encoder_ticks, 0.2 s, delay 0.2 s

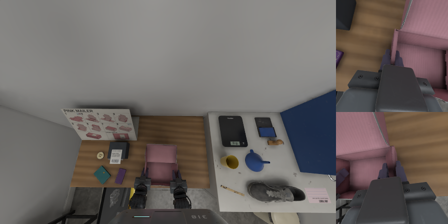R joints -45 9 -46 97 42 -7 7, 132 -53 862, 67 8 -74, 3 -100 -8, 24. L joints -53 4 -21 97 21 0 -2, 145 151 834, 69 -2 -72, -5 -100 -3, 13. Torso joints 641. Base. Head 0 69. Camera 216 0 1748, 36 0 -93, 0 -100 0
1538,2155,1522,3147,2522,1966,2129,24,1450,2094,1807,3150,2283,2047,2028,13,641,0,0,2048,2047,2830

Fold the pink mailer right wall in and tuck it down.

1563,2078,1534,3053,2595,1996,2092,0,1462,2091,1810,3125,2288,2056,2025,0,640,0,0,2048,2048,2830
